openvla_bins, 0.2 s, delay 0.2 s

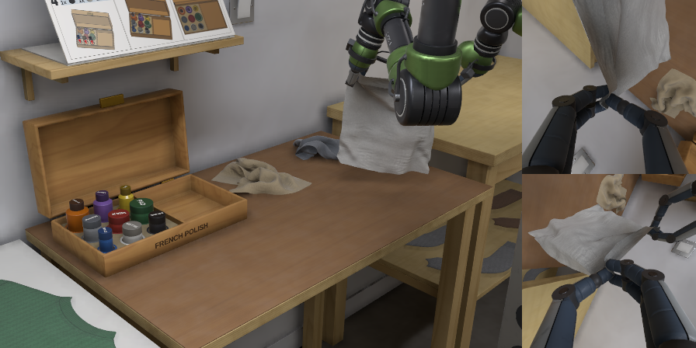R 410 -227 1612, -67 33 66, -65 -69 -32, 0, tips 0 -3 141, 12 5 144, -12 6 144. L 230 -239 1635, -3 32 95, -48 83 -30, 0, tips 0 3 140, 12 -6 144, -12 -7 144. Base. Camera 1527, 1 -92 -39

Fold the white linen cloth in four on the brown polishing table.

139 129 127 136 144 127 0 128 128 128 128 127 128 128 128 128 145 122 144 118 140 148 0 128 128 128 128 128 128 128 128 128 128 128 128
